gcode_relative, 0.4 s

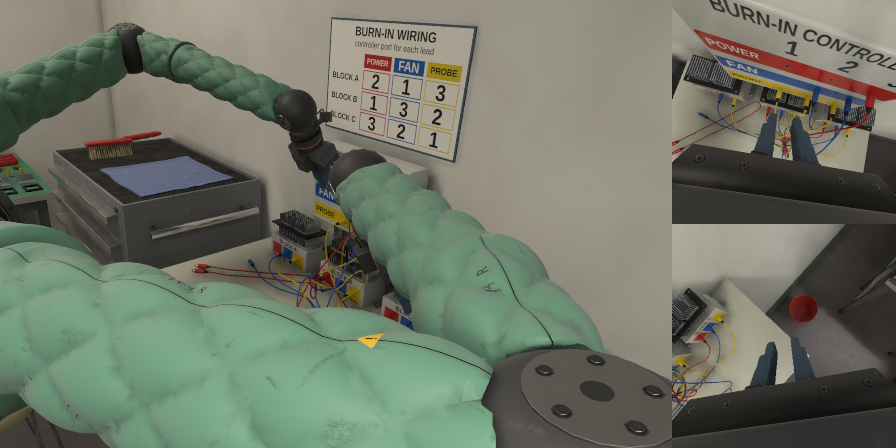R 595 -402 1089, 35 -24 -91, -57 -82 0, 20. L 799 17 1120, 51 3 -86, 6 -100 0, 20. Base. Camera 69 -782 1476, 64 66 -39, 74 -67 6

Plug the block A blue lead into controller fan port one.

T1 G91 G1 X-0.1 Y-0.5 Z-0.1
T2 G91 G1 X-14.6 Y81.1 Z-53.4 A0.0 B-1.1 C16.6 S20.4
